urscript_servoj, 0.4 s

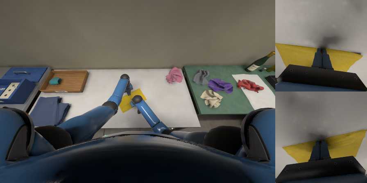R joints -35 3 89 -2 -77 8, 438 29 17, 23 13 -96, -47 88 0, 7. L joints -12 30 52 6 -89 -141, 554 91 16, -15 -8 -98, 47 -89 0, 6. Torso joints 752. Base. Head 0 60. Camera 96 0 861, 50 0 -87, 0 -100 0
servoj([-0.6166, 0.0526, 1.5594, -0.0336, -1.3460, 0.1342]) # right
rq_move(237) # right
servoj([-0.2063, 0.5157, 0.9078, 0.1131, -1.5587, -2.4604]) # left
rq_move(238) # left
set_torso([0.752])
set_base([0.000, 0.000, 0.0000])
set_head([0.0008, 1.0480])

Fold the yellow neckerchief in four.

servoj([-0.6163, 0.0521, 1.5538, -0.0330, -1.3413, 0.1341]) # right
rq_move(234) # right
servoj([-0.2064, 0.5169, 0.9023, 0.1133, -1.5544, -2.4608]) # left
rq_move(254) # left
